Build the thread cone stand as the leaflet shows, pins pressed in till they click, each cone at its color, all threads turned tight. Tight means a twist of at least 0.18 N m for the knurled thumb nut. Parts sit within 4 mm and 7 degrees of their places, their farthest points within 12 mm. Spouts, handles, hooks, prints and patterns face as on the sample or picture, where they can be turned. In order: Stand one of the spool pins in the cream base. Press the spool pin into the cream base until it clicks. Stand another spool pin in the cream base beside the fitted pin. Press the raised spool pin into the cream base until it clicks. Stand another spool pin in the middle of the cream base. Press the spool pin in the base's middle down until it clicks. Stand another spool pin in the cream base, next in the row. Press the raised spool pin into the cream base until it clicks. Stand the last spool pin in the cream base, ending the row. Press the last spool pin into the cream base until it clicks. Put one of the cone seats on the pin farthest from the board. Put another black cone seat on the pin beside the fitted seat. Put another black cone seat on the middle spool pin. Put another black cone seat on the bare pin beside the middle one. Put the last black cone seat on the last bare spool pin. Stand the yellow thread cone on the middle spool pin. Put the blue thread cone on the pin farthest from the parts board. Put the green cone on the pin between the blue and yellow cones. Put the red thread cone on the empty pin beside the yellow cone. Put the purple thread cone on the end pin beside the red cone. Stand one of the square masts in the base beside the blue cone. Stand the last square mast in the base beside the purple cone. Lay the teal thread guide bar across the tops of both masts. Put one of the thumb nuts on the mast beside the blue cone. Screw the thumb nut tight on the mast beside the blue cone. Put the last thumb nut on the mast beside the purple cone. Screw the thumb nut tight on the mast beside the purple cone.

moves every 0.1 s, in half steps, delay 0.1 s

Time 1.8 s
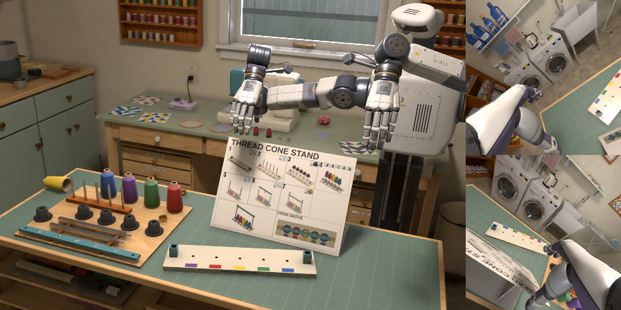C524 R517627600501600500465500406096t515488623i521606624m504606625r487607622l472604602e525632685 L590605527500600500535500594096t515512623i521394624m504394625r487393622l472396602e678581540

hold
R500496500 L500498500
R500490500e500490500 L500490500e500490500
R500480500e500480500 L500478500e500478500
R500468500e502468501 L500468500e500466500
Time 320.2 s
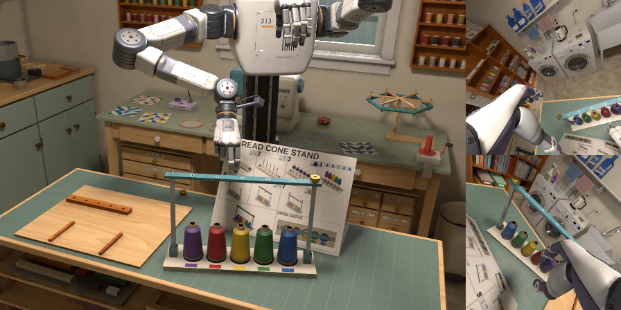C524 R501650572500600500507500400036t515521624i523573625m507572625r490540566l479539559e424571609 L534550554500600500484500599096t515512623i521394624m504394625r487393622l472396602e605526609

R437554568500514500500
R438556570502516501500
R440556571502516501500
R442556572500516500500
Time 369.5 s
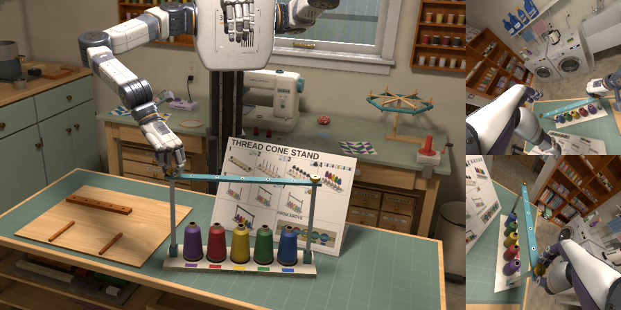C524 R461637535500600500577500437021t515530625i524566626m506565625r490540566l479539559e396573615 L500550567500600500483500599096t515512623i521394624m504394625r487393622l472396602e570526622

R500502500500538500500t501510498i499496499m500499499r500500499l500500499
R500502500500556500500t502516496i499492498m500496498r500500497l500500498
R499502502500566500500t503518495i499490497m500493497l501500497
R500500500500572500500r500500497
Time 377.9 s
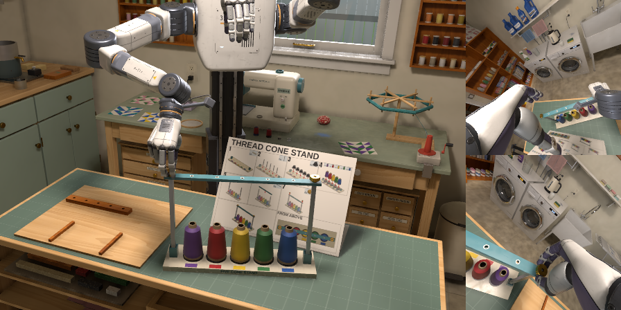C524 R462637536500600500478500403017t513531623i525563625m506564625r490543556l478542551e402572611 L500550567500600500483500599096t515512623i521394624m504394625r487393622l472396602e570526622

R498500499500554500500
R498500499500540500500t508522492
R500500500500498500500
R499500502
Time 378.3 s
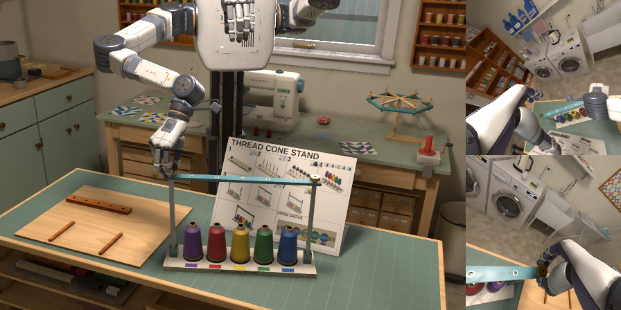C524 R462637535500600500445500416017t511531623i524562625m507564625r490543556l478542551e410574607 L501551567500600500483500599096t515512623i521394624m504394625r487393622l472396602e570526622

hold
Rt509523492
hold
hold
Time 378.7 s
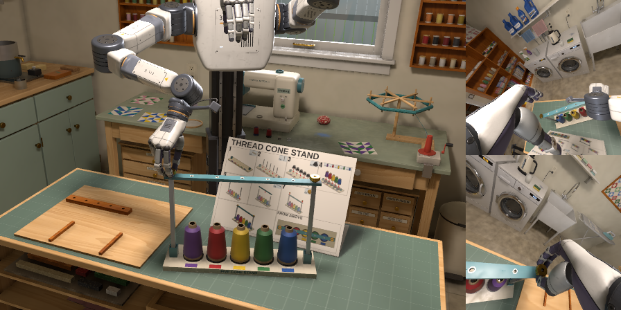C524 R462637536501600500451500413018t513531624i525563626m507564625r490543556l478542551e408574608 L500550567500600500483500599096t515512623i521394624m504394625r487393622l472396602e570526622

R498500499500504500500
R498500499502510501500
R500500500502518501500
R501500498500522500500t510523491i497487495
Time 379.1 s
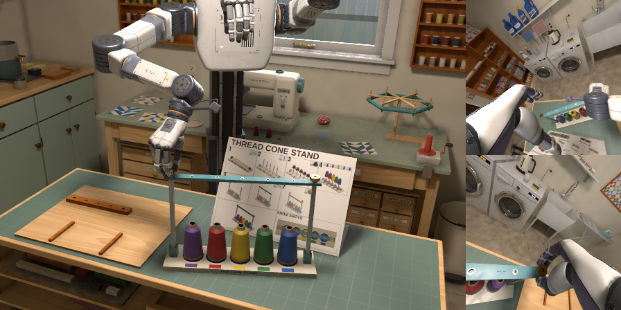C524 R462637536500600500448500414018t513531624i525563626m507564625r490543556l478542551e409574607 L500550567500600500483500599096t515512623i521394624m504394625r487393622l472396602e570526622

R499500497500524500500
R499500497500526500500
R500500500500526500500
R500500500500524500500
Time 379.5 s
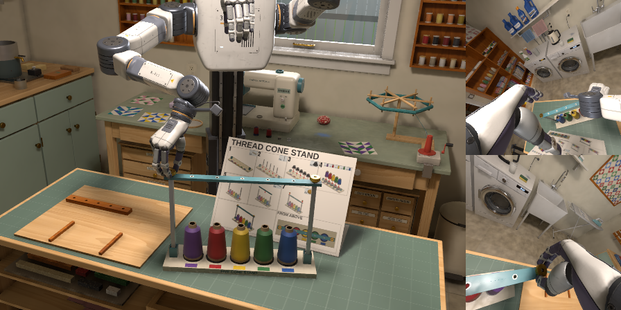C524 R462637535500600500435500424017t513531623i524563625m507564625r490543556l478542551e413576606 L500550567500600500483500599096t515512623i521394624m504394625r487393622l472396602e570526622

R500500500500496500500
R500500500500486500500t511523492
hold
hold
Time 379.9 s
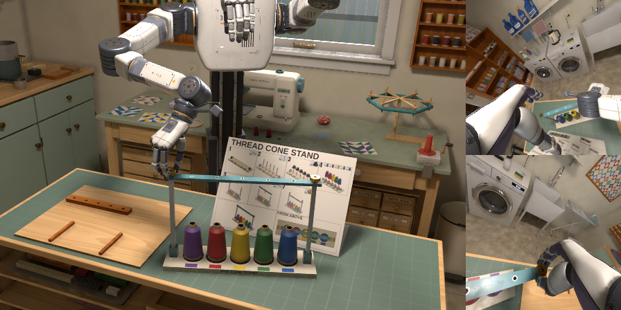C524 R462637535500600500433500426018t514531623i524563625m507564625r490543556l478542551e414576605 L500550567500600500483500599096t515512623i521394624m504394625r487393622l472396602e570526622

hold
R501500498500508500500
R501500498500514500500
R500500500500520500500
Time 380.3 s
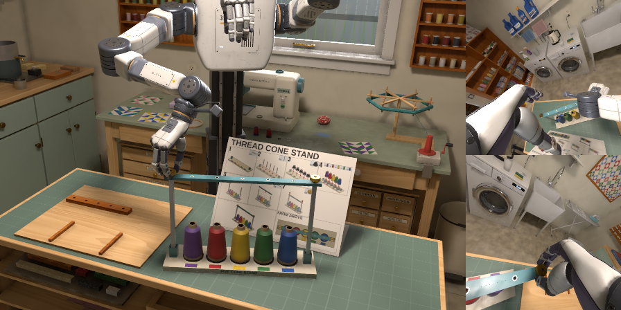C524 R462637535500600500432500427018t514531624i524563625m507564625r490543556l478542551e414576605 L500550567500600500483500599096t515512623i521394624m504394625r487393622l472396602e570526622

R500500500500522500500t511523491i497486495
R500500500500500500500
hold
hold
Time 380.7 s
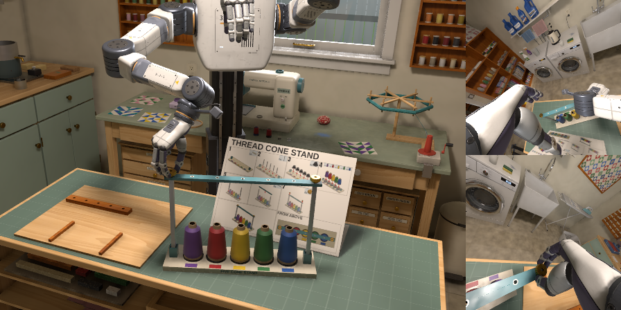C524 R462637535500600500426500433018t514531623i524563625m507564625r490543556l478542551e416577605 L500551567500600500483500599096t515512623i521394624m504394625r487393622l472396602e570526622

hold
hold
R501500498500500500500
R500500500500490500500
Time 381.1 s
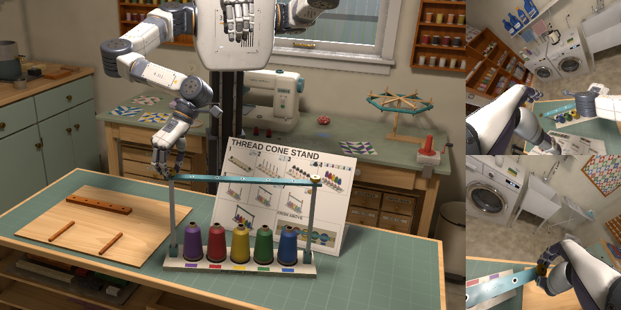C524 R462637535500600500428500431018t515531623i524563625m507564625r490543556l478542551e416577605 L500550567500600500483500599096t515512623i521394624m504394625r487393622l472396602e570526622

R502500501500480500500t511522492i497487496m499491496
R502500501500478500500t510520493i497488496m499492497
R502500501500480500500t509518494m499493497
R502500501500488500500t508517495m499494498
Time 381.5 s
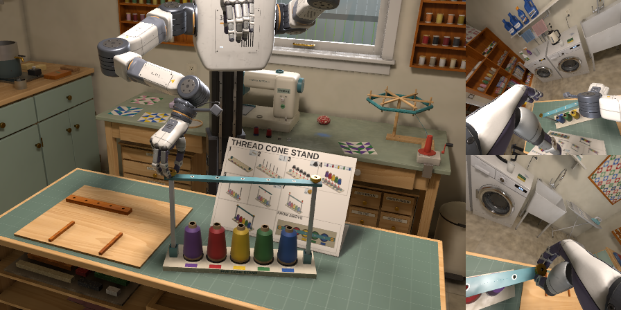C524 R462637535500600500436500423018t517531624i524564626m506563624r490543556l478542551e413576606 L500550567500600500483500599096t515512623i521394624m504394625r487393622l472396602e570526622

R502500501500494500500t506516495
Rm500495498
Ri499488496m500496498
Rt505516495
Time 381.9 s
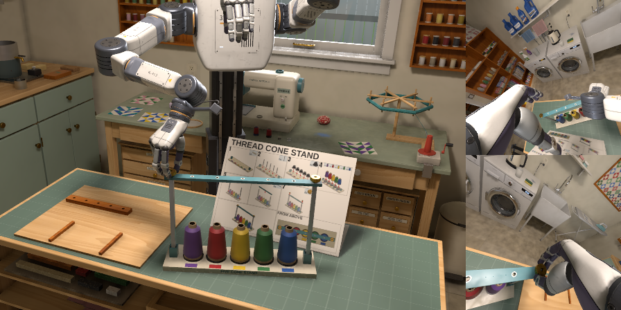C524 R462637535500600500442500419018t518531624i524565626m505563624r490543556l478542551e411576607 L500550567500600500483500599096t515512623i521394624m504394625r487393622l472396602e570526622

hold
Rt504517494i498487496m500495498
R501500498
Rt503513496i498490497m500496499
R500498500t501504499i499497499m500499499
Rt500499500i500501500m500501500
R500498500t501497500i500503500m500503500
R500496500t501499500i500501500m500501500
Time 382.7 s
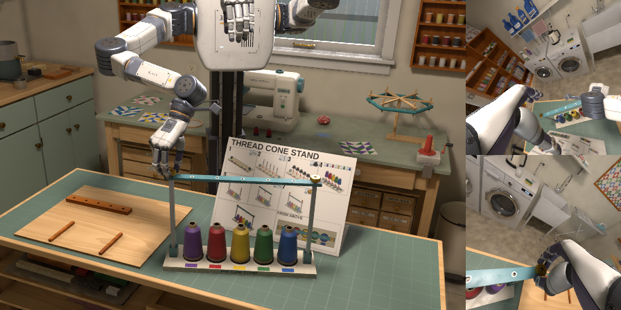C524 R462637535500600500442500419020t517530624i524566626m505564624r490543556l478542551e411576607 L500550567500600500483500599096t515512623i521394624m504394625r487393622l472396602e570526622

R500486500t501498500i500502500m500502500
R500474500t499492500i500507500m500508500r500499502l500499501
R501454503r500497503l501498505
R502440508t498494501m501506501r500498506l500499503e492468497
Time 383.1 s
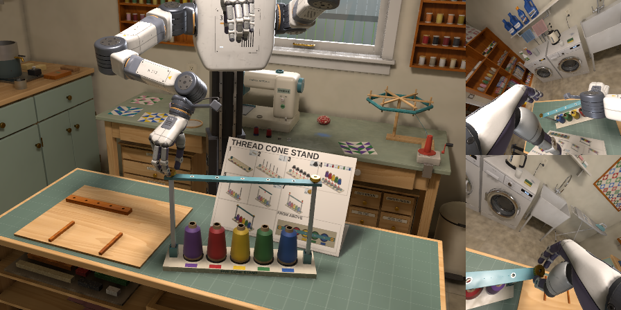C524 R462634535500600500441500419028t518526624i524570626m505568625r490543556l478542551e411575607 L500550567500600500483500599096t515512623i521394624m504394625r487393622l472396602e570526622

R506438520r500499504l501498503
R511446531t499499500l501498503
R512460529r500500502
R507476522502500501500
